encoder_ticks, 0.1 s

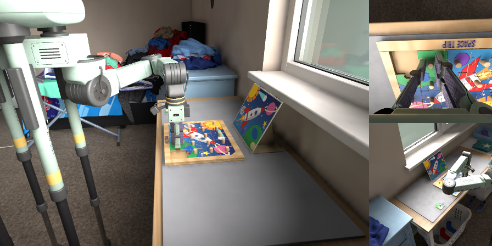R joints -59 92 80 142 81 95 99, 515 -62 41, 0 0 -100, 5 100 0, 18. Torso joints 555. Base. Camera 472 -826 452, 9 91 -41, 99 -11 -3
1378,3096,2957,3665,2968,3124,3175,18,555,0,0,2048

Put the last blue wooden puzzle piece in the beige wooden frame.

1379,3099,2949,3664,2960,3127,3175,26,555,0,0,2048
